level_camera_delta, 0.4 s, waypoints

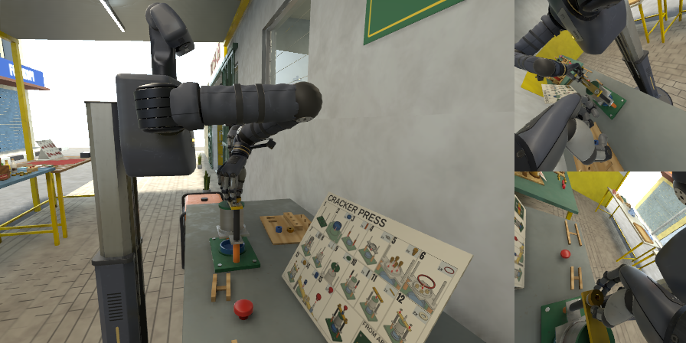R -68 231 823, 1 100 0, -46 1 -89, 23, tips 13 27 124, 24 66 125, 6 63 125, -10 40 62, -21 39 56. L -111 134 1207, 0 100 0, 10 0 99, 20, tips 16 -22 107, 17 -72 108, 6 -43 74, -10 -40 66, -21 -39 60. Base. Camera 466, 0 17 98, 100 -1 0

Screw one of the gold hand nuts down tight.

R502500499501601500485t504516496i498490497m500493497r500501496l500501497 L500500499500500500499t500500499i499500500m500500500r500500500l501500499 B500500500
